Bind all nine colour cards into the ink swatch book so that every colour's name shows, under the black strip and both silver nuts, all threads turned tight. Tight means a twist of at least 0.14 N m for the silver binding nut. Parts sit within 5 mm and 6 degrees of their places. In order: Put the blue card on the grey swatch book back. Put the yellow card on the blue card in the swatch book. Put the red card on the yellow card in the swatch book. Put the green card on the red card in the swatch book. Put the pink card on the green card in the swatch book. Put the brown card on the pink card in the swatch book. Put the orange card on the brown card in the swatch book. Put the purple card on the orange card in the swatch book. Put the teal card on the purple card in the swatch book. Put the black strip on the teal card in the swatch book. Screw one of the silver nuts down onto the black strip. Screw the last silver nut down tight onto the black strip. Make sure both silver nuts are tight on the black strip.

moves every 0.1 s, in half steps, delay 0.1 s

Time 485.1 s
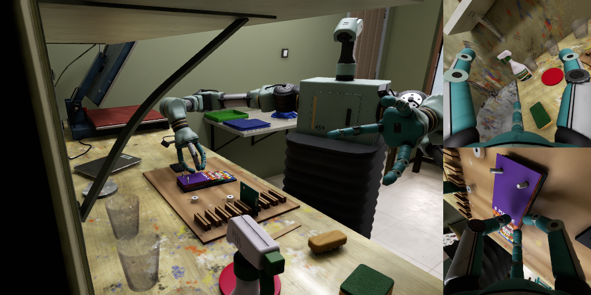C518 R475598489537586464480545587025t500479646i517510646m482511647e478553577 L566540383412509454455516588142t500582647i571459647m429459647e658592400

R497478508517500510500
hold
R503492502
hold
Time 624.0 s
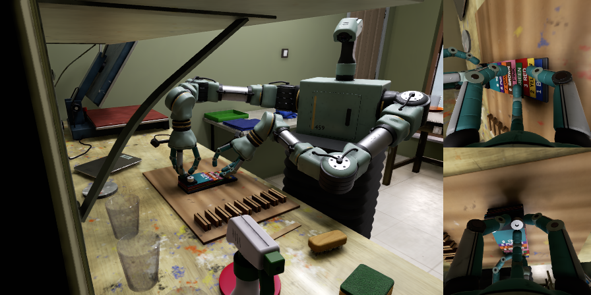C518 R465596474500600500511500599022t500481647i517509647m483510646e473536544 L496600489429570502547545576036t500526646i523487646m477487646e577579433

Rt500506496i490494494m509495495
Rt500515490i479488485m519489486 Lt500508503
Rt500524485i470482477m528484478 Lm489504503
R503498500500502500500t500521488i474484482m524486483
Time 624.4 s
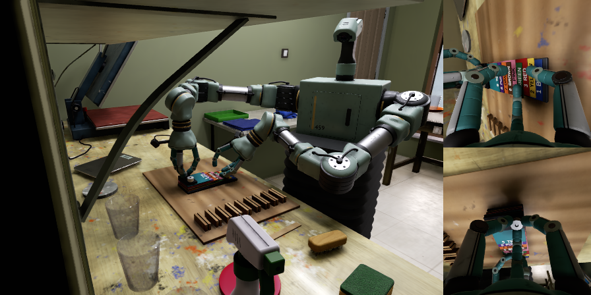C518 R465596474500600500511500599015t500484645i513508645m487508645e473537544 L496600489429570502547545576036t500526646i523487646m477487646e577579433

R503496500500504500500t500518491i479486486m520488487
R503496500500506500500t500518490i480486486
R503496500500512500500m519488487
R503496500500516500500
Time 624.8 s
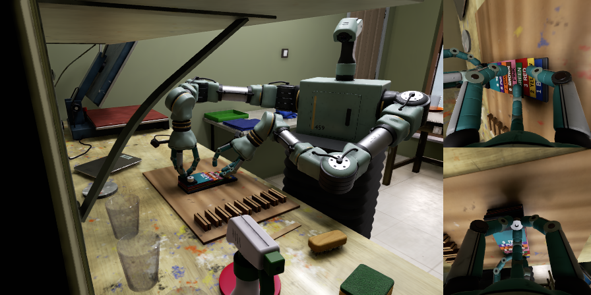C518 R465596474500600500513500599014t500484645i513508645m487508645e473537544 L496600489429570502547545576036t500526646i523487646m477487647e577579433

R503496500500522500500 L501516498t500508502
R503498500500526500500
R501498498500528500500 Lm489503502
R501496498500528500500t500519489i477486484m519485486
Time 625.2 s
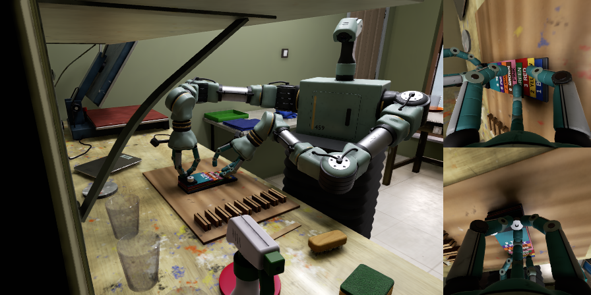C518 R465596474500600500525500597014t500484645i514507645m488509645e473537544 L496600489429570502547545576036t500526646i523487646m477487647e576579433

R500496500500528500500t500522487i473485480m521482483
R500496500500528500500t500524485i470484477m524480480
R500496500500528500500t500525484i468484475m524479478
R500496500500526500500m523478479
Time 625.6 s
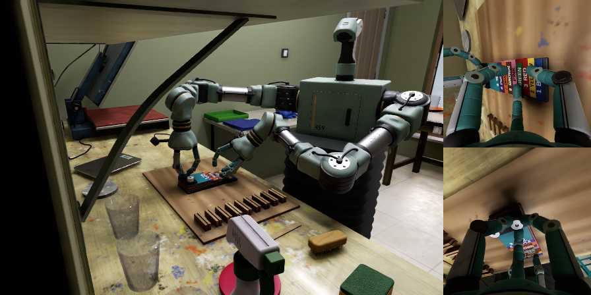C518 R465596474500600500539500592014t500484645i515505645m490510644e472538544 L496600489429570502547545576036t500526646i523487646m477487647e576579433

R500496500500520500500
R500496500500516500500
R500496500500512500500
R500496500500510500500i467486475m521476479 Lt500507502m489502502
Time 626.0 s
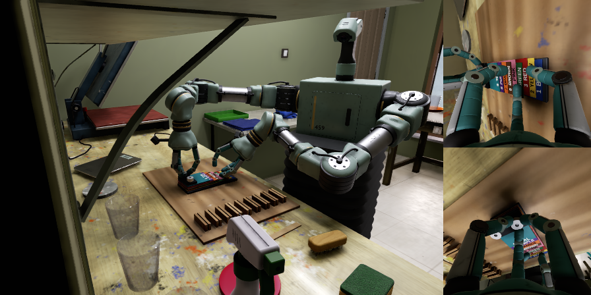C518 R465596474500600500549500587014t500484645i515505645m490510644e472538544 L496600489429570502547545576036t500526646i523487646m477487647e577579433

R501496498500510500500
R501496498500510500500
R501496498500510500500 L503516500
R501496498500510500500t501525484m521475479
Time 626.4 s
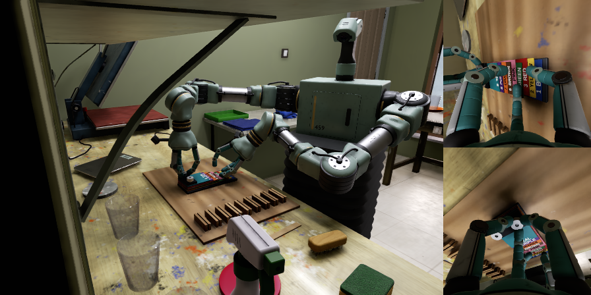C518 R465596474500600500553500585014t500484645i514506645m490510644e472538544 L496600489429570502547545576036t500526646i523487646m477487647e577579433

R503496500500510500500
R503496500500510500500 Lm490502502
R503496500500510500500t501525484i467486475m520474479
R501496498500514500500
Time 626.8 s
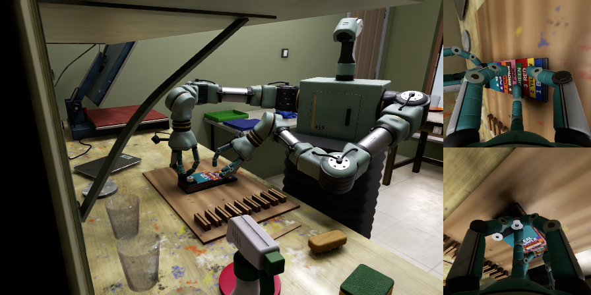C518 R465596474500600500557500582014t500484645i514506645m490509644e472539544 L496600489429570502547545576036t500526646i523487646m477487647e577579433

R500496500500520500500
R501496498500522500500
R501496498500518500500
R501496498500514500500 L503518500m490503502
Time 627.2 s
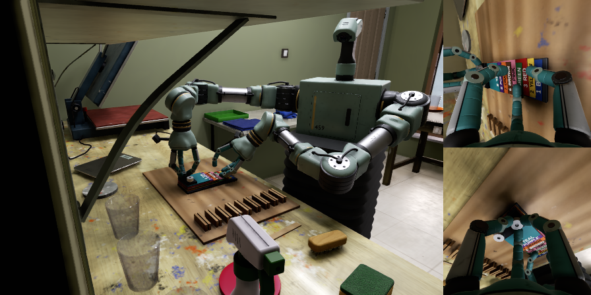C518 R465596474500600500565500576014t500484645i514506645m489509644e472539544 L496600489429570502547545576036t500526646i523487646m477487647e577579433

R501496498500512500500t501525485i467487476m520473479
R503498500500498500500t501525484
Rt501525484 Lt500508503
Rt501525484m520473478
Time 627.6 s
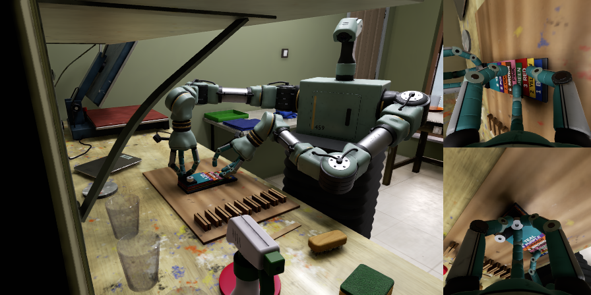C518 R465596474500600500567500574014t500484645i514506645m488508645e472539544 L496600489428570502547545576036t500525646i523487646m477486647e577579433

Rt501525484
Rt501524485i467485475m524489483 Lt500509503
Rt500522487i474483478m526503486
Rt500513492i487486487m525506489
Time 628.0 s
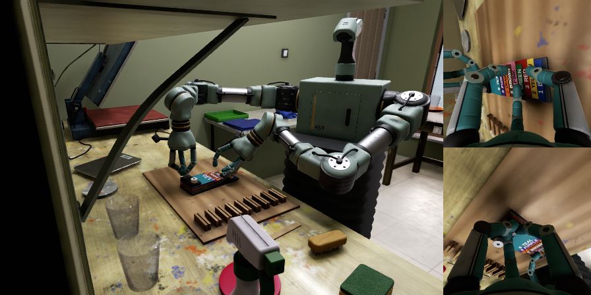C518 R464596474500600500566500575004t500496639i494505636m490485636e472539544 L497600489429570502547545576035t500525646i523487646m477488646e577579433

Rt500511494i493486491m526505488
Rt500489509i523502516m499519510
R506498502t500487508i520506515m497515507 Lm489501503
R508496503t500484507i522508514m495516506 Lt500510502
